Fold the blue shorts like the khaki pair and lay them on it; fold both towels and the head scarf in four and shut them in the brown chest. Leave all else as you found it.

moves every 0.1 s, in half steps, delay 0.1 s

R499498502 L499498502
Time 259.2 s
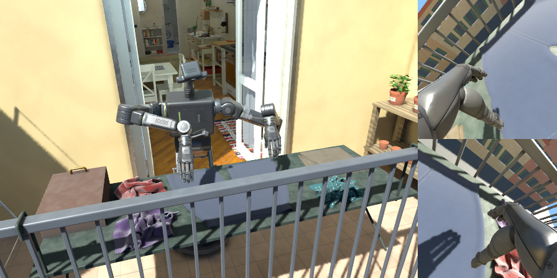C525 R468692561500600500505500400096t515488623i521606624m504606625r487607622l472604602e390628604 L572690605500600500495500600096t515512623i521394624m504394625r487393622l472396602e596686689

L506490505500498500500
L516478512500492500500
L532462521500486500500
L547450530500482500500
L558442536500478500500
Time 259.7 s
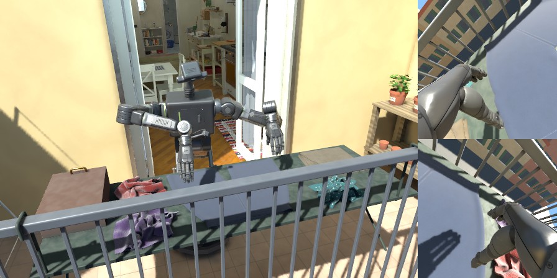C525 R468692561500600500505500400096t515488623i521606624m504606625r487607622l472604602e390628604 L578684609500600500487500599096t515512623i521394624m504394625r487393622l472396602e596685689

L561440539500476500500e509476513
L562442542501476498500e513462522
L564446543501476498500e513460531
L564452546501474498500e510468530
L566456546500474500500e505474530
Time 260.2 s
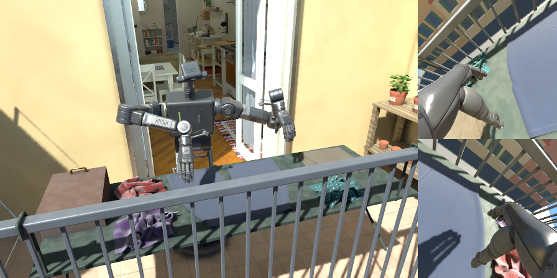C525 R468692561500600500505500400096t515488623i521606624m504606625r487607622l472604602e390628604 L594671619500600500466500594096t515512623i521394624m504394625r487393622l472396602e599678694

L568462547500474500500e503478530
L570466548501474498500e502480532
L571470551501474498500e501482530
L570470553501474498500e500482531
L569472554500474500500e499482529
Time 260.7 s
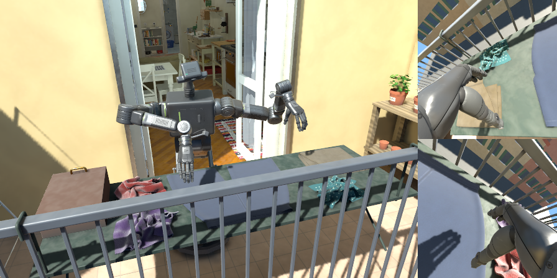C525 R468692561500600500505500400096t515488623i521606624m504606625r487607622l472604602e390628604 L612663631499600500446500584096t515512623i521394624m504394625r487393622l472396602e599674702

L569472554501472498500e498480530
L569476554501474498500e498480526
L568476556501474498500e498484521
L568482556500474500500e497484523
R497498501 L570482557500474500500e497488519
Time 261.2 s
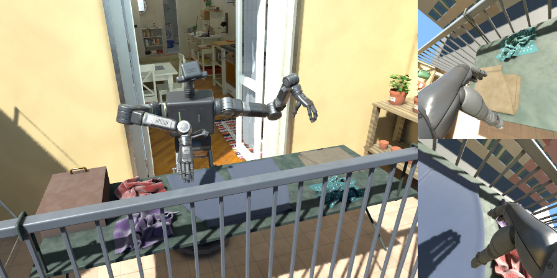C525 R468692561500600500505500400096t515488623i521606624m504606625r487607622l472604602e390628604 L630658644499600500428500570096t515512623i521394624m504394625r487393622l472396602e598669708

L569486559501476498500e498492513
L568488561501476498500e499496506
L560492554501478498500
L548494542501482498500
L528496525501488498500
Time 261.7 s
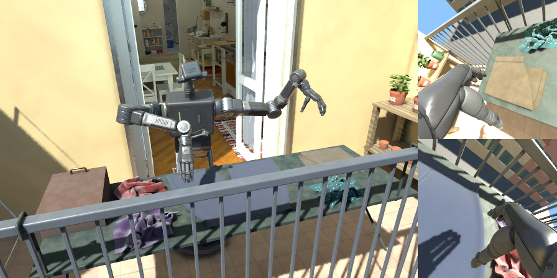C525 R468692561500600500505500400096t515488623i521606624m504606625r487607622l472604602e390628604 L646656657500600500416500555096t515512623i521394624m504394625r487393622l472396602e598668710

L510496512
hold
hold
L497498501
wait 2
L497496501
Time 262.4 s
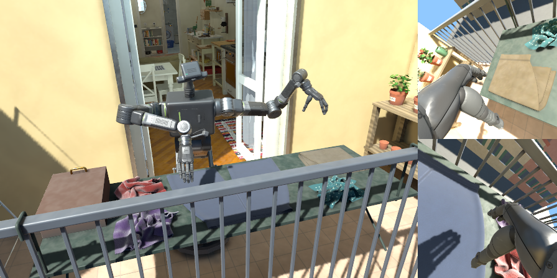C525 R468692561500600500505500400096t515488623i521606624m504606625r487607622l472604602e390628604 L647655659500600500415500553096t515512623i521394624m504394625r487393622l472396602e598668710

L496494503
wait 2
L497498501
hold
B500500501
B501502507
B503506518
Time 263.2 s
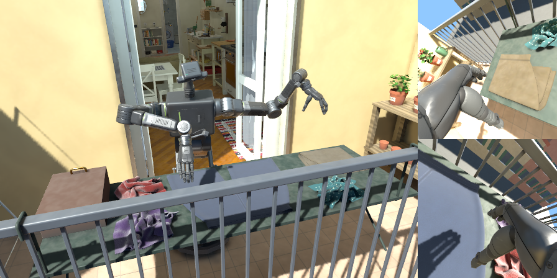C525 R469692561500600500506500400096t515488623i521606624m504606625r487607622l472604602e391628604 L647655660500600500415500552096t515512623i521394624m504394625r487393622l472396602e598668711

B506510531
B508514543
B509517553
B510520562
B511522570
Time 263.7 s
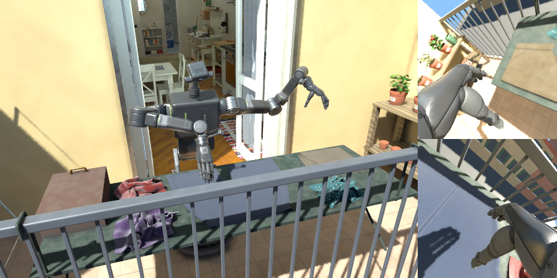C525 R499692560500600500522500402096t515488623i521606624m504606625r487607622l472604602e415628590 L659655686500600500408500538096t515512623i521394624m504394625r487393622l472396602e602668728

B512524575
B512526579
B513527581
B513527581
B513526580
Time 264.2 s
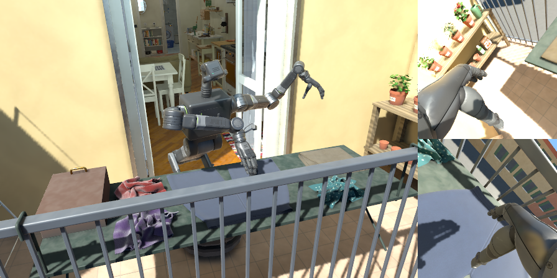C525 R550692570499600500548500412096t515488623i521606624m504606625r487607622l472604602e461628576 L669655736500600500401500511096t515512623i521394624m504394625r487393622l472396602e603668761

B512524575
B511522569
B509519561
B508516551
B507513540
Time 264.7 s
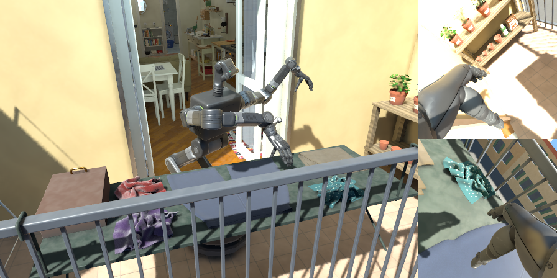C525 R589692590499600500568500426096t515488623i521606624m504606625r487607622l472604602e501628574 L666655779500600500401500487096t515512623i521394624m504394625r487393622l472396602e595668787

B505509529
B503505517
L496496498
hold
hold
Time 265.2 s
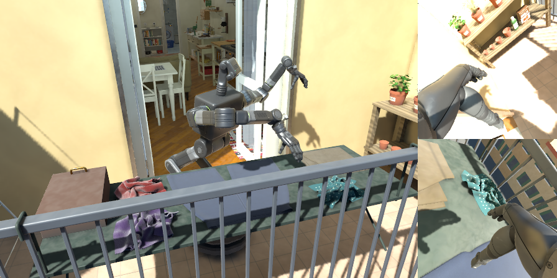C525 R598692596499600500572500430096t515488623i521606624m504606625r487607622l472604602e511628575 L663655788500600500402500482096t515512623i521394624m504394625r487393622l472396602e593668793

hold
hold
hold
hold
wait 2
R498500504503500499500
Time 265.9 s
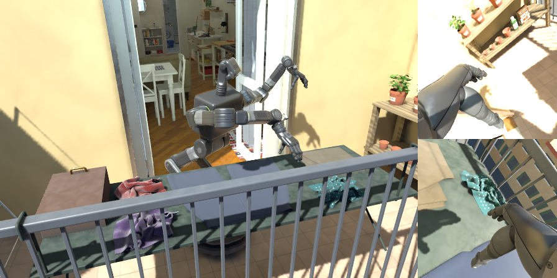C525 R598692596500600500572500430096t515488623i521606624m504606625r487607622l472604602e511628575 L663655789500600500402500482096t515512623i521394624m504394625r487393622l472396602e593668793

R498502508509502500500
R495504515516504499500e498500499
R494506521523508498500e496500498
R494506530529510496500e494506495
R495508538536512495500e494508495
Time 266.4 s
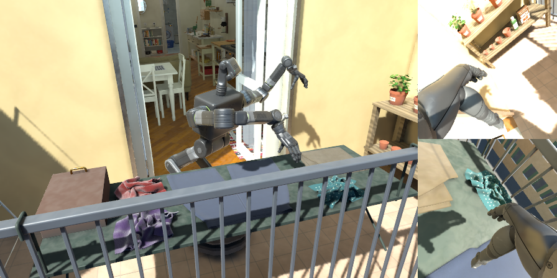C525 R597694601501599515568510428096t515488623i521606624m504606625r487607622l472604602e510629574 L663655789500600500402500482096t515512623i521394624m504394625r487393622l472396602e593668793

R494506544545514495500e488506492
R495498551552518495500e487508491
R495494555558522495500e487516489
R497482559563526495500e483510489
R499476560571530497500e481512488
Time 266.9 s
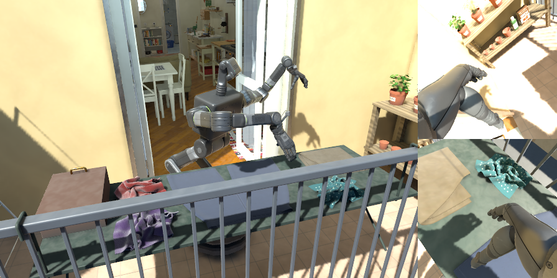C525 R597693615511583555557540428096t515488623i521606624m504606625r487607622l472604602e506631571 L663655789500600500402500482096t515512623i521394624m504394625r487393622l472396602e593668793

R505464558575536497500e479514488
R509452554581540498500e476518486
R513438546585542500500e476520486
R517426533590546503500e471518486
R521418517593550506500e473520487
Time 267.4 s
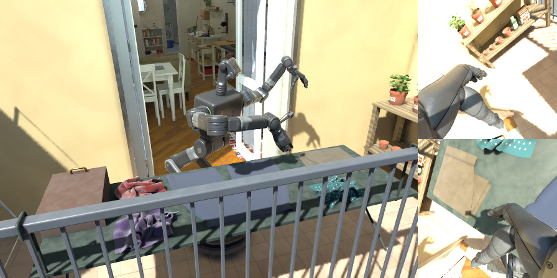C525 R601679629537530588536583456096t515488623i521606624m504606625r487607622l472604602e500635568 L663655789500600500402500482096t515512623i521394624m504394625r487393622l472396602e593668793

R524408496598554509500e469518487
R525410477602556511500e469522487
R528408453606558512500e464520487
R526416430608560516500e466524488
R523430409609560519500e463522488
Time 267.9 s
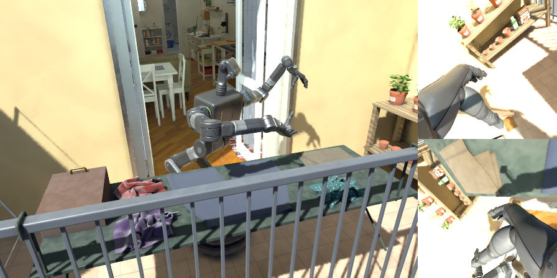C525 R609654621577468556521594526096t515488623i521606624m504606625r487607622l472604602e492640565 L663655789500600500402500482096t515512623i521394624m504394625r487393622l472396602e593668793

R517444390611562520500e467524490
R511460376613562520500e464522491
R502482371612560522500
R497492371608558520500
R495502384601554517500e484520496
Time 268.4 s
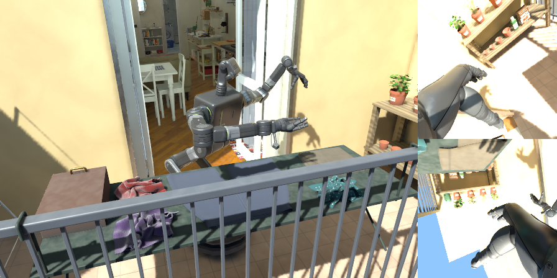C525 R613646588592470474538544582096t515488623i521606624m504606625r487607622l472604602e484644563 L663655789500600500402500482096t515512623i521394624m504394625r487393622l472396602e593668793

R495506397591550514500e492518498
R492518409588546517500e498516499
R487528422584542520500e498514499
R480542437583538521500e503514499
R475548452580536524500e498512499
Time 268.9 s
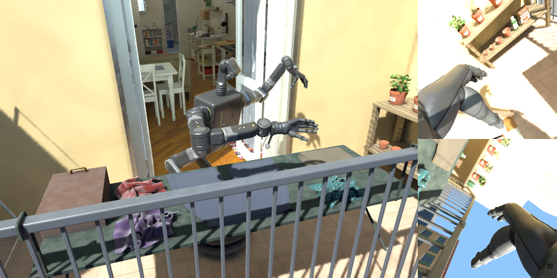C525 R610654564573521435567490573096t515488623i521606624m504606625r487607622l472604602e482648563 L663655789500600500402500482096t515512623i521394624m504394625r487393622l472396602e593668793

R471552468577532525500e498512499
R468552484572528525500e500512500
R464552496570526526500e500512500
R462548501567524527500e498510499
R453548499564524529500e494512499
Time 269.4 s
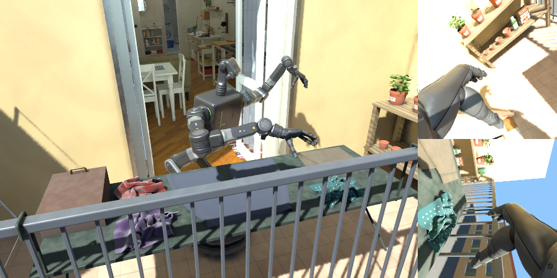C525 R602669561548573450587471541096t515488623i521606624m504606625r487607622l472604602e482651562 L663655789500600500402500482096t515512623i521394624m504394625r487393622l472396602e593668793

R444550488557524533500e489516499
R436546480548524533500e489518499
R437540478542520532500e489520499
R439534483537518529500e491518500
R445526488532514525500e488514501
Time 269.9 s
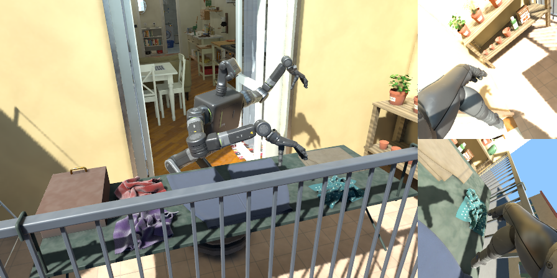C525 R586681558517596480598485514096t515488623i521606624m504606625r487607622l472604602e479656562 L663655789500600500402500482096t515512623i521394624m504394625r487393622l472396602e593668793

R450520493527510522500e488510501
R457516496522506518500e493510501
R465510498517504515500e496508500
R473508500514504512500e496506500
R482504500510504507500e498504499
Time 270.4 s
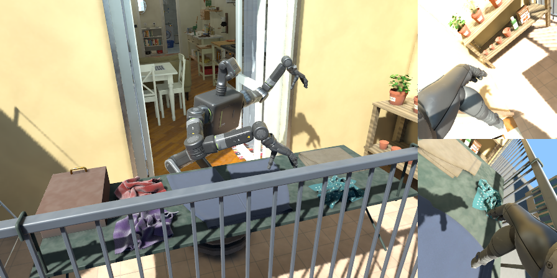C525 R576686558501600498600499506096t515488623i521606624m504606625r487607622l472604602e477658562 L663655789500600500402500482096t515512623i521394624m504394625r487393622l472396602e593668793

R489498499
R494498499502500501500
hold
hold
hold
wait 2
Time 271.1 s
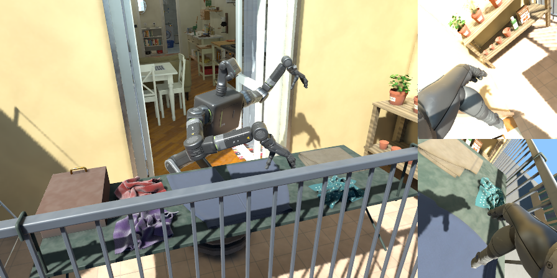C525 R575686558500600500600500505096t515488623i521606624m504606625r487607622l472604602e476658562 L663655789500600500402500482096t515512623i521394624m504394625r487393622l472396602e593668793

hold
R496498500
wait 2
R498498499
hold
L498498499
L499502497500502500500
L501506494499504502500
L500512491499506502500
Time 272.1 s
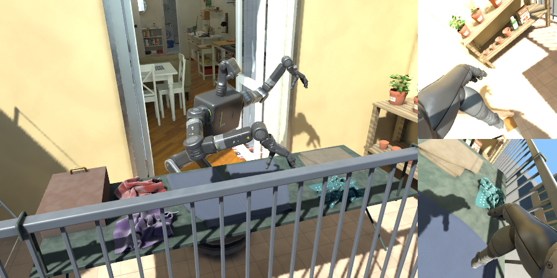C525 R574686558500600500600500505096t515488623i521606624m504606625r487607622l472604602e476658562 L664656788500600500402500482096t515512623i521394624m504394625r487393622l472396602e593668793

L502518487501508503500
L503524481500512504500e503514495
L505528476499514506500e507520490
L505532471497518505500e507520490
L505538467499520506500e501520494
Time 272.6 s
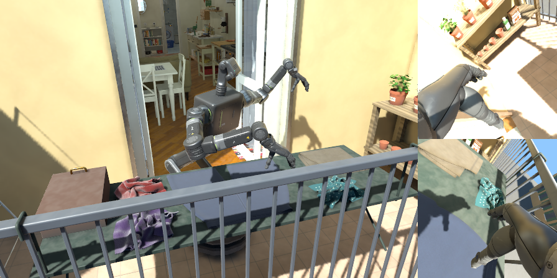C525 R574685558500600500600500505096t515488623i521606624m504606625r487607622l472604602e476658562 L665662784496600500400496491096t515512623i521394624m504394625r487393622l472396602e593672792

L506542461497522505500e503526490
L507550454496524507500e506528487
L507552445496528507500e507528486
L507554436496532507500e509530482
L504556428495534506500e511534479
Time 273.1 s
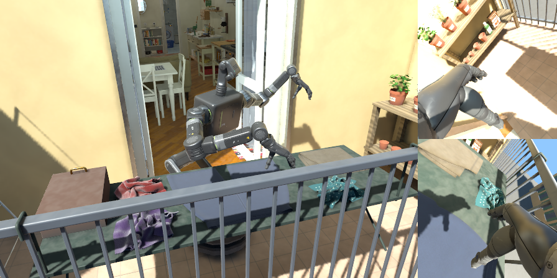C525 R574685558500600500600500505096t515488623i521606624m504606625r487607622l472604602e476658562 L667674773490599500401490513096t515512623i521394624m504394625r487393622l472396602e595678789

L503558421492536507500e512536477
L502558411490540506500e513536473
L498556401490542506500e516536468
L494554392489544504500e518536464
L489550383487548503500e521536462
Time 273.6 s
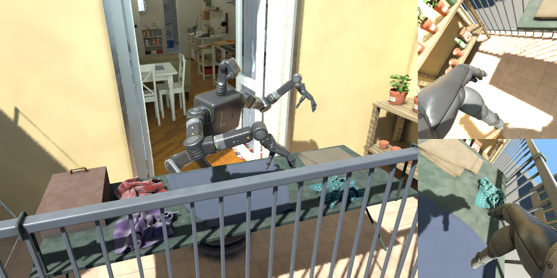C525 R574685558500600500600500505096t515488623i521606624m504606625r487607622l472604602e476658562 L667689751483599498412486545096t515512623i521394624m504394625r487393622l472396602e598687782

L485546374486550502500e523534458
L479538367486552502500e528532453
L474532360484554501500e530528448
L465526355485556499500e530528444
L457516353484556496500e531524442
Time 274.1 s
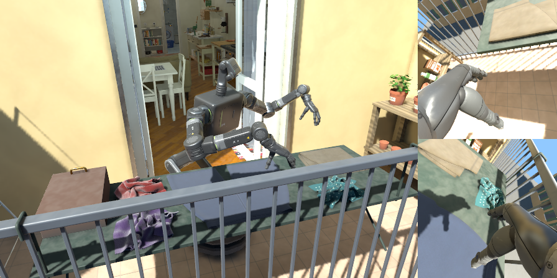C525 R574686558500600500600500505096t515488623i521606624m504606625r487607622l472604602e476658562 L663700719479598495441491580096t515512623i521394624m504394625r487393622l472396602e605694770

L448508353482556496500e532520440
L440502356482558496500e533514438
L433496357483560494500e533508434
L425490364484558492500e533502434
L418486372484558492500e533498434
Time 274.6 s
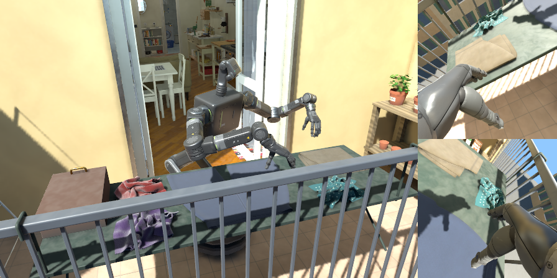C525 R574685558500600500600500505096t515488623i521606624m504606625r487607622l472604602e476658562 L650702683481598493487504599096t515512623i521394624m504394625r487393622l472396602e614697755

L410482379484558492500e533494434
L409480390484558492500e532488436
L404478401487556491500e532482436
L404480414488554492500e530478439
L403480425491552491500e528474440
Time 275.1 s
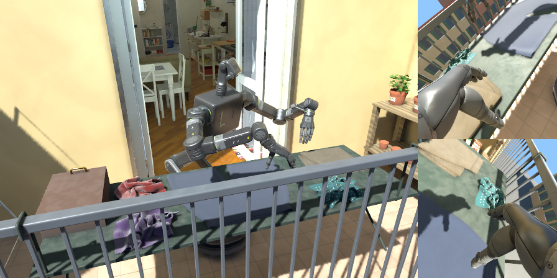C525 R574686558500600500600500505096t515488623i521606624m504606625r487607622l472604602e476658562 L628698655484598491536514592096t515512623i521394624m504394625r487393622l472396602e622693739

L408484438491550491500e526470444
L410486448494548490500e522466446
L414490457496544491500e520464450
L419490466496542491500e520462452
L427496477497538492500e517464457
